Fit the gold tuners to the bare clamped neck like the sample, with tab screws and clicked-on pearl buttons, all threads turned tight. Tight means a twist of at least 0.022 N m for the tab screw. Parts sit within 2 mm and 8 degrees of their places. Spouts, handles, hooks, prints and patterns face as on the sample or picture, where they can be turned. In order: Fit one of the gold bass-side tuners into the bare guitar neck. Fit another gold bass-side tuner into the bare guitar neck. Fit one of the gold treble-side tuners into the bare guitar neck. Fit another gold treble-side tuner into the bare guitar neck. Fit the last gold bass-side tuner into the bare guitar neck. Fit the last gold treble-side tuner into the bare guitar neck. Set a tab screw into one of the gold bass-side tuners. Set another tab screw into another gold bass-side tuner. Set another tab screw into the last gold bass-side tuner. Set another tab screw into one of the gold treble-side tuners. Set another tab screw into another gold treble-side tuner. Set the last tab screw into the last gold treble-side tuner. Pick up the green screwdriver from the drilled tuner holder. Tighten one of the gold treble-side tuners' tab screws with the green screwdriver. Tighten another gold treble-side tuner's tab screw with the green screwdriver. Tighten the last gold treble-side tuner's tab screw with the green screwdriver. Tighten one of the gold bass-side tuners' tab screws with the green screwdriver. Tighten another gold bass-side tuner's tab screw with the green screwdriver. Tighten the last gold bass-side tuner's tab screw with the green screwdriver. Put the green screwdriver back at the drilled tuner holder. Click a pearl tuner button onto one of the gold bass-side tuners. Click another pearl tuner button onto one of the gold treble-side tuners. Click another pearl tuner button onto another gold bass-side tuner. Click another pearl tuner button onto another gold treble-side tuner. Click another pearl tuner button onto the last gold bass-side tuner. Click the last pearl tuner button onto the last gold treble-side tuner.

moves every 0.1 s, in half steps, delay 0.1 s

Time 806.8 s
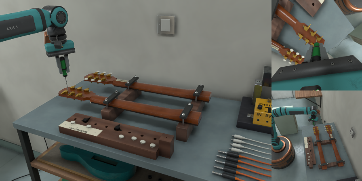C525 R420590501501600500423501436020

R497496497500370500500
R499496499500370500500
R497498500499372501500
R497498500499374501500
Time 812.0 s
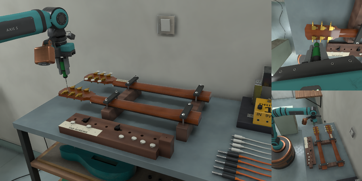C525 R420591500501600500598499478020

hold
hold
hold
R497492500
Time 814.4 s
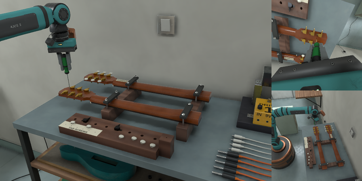C525 R422588504500600500402500479020

R501498504500370500500
R500498503500370500500
R500496503500370500500
R498496504500372500500
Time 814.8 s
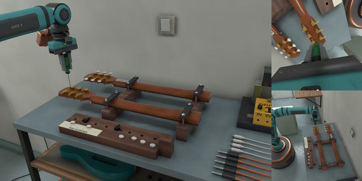C525 R422588505500600501450501414020

R498496504500372500500
R500498503500372500500
R500496503499378499500
R504494510499410499500
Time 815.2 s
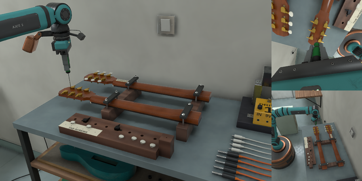C525 R423588506500600501528501404020

R505492517499446499500
R509494524499472501500
R509496524500478500500
R506502519500484500500
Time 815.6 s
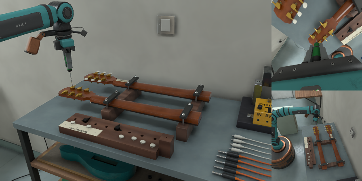C525 R424587510499600500554500416020

R504506510501488499500
hold
hold
hold
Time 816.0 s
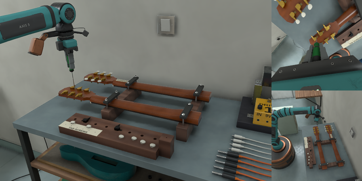C525 R425589511500600501558501419020

hold
R500500497
R502502496
R502504496
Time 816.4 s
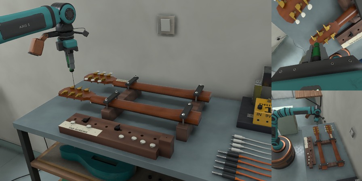C525 R425589511500600501558501419020

R500506497
hold
R497502497
hold
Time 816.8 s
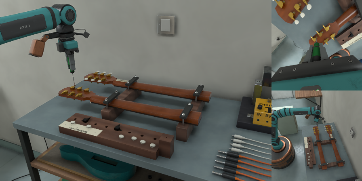C525 R426590511500600501558501419020

hold
hold
R497500500499530501500
R496500501499564501500
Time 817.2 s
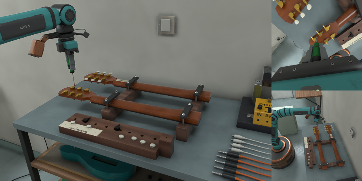C525 R426590511500600501554501416020

R496500501499598501500
R496502501500616500500
R497502500500626500500
R497502500501630501500
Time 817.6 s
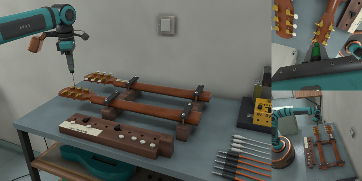C525 R425590511501600500489500401020

R499502499501630501500
R499502499501630501500
R499502499500630500500
R499500499500632500500
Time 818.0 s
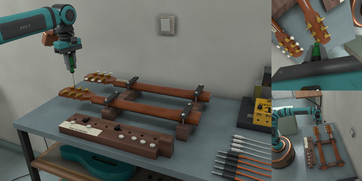C525 R426590511500600500419500441020

R499500499500632500500
R499500499500630500500
R497502497499630499500
R497502497499630499500
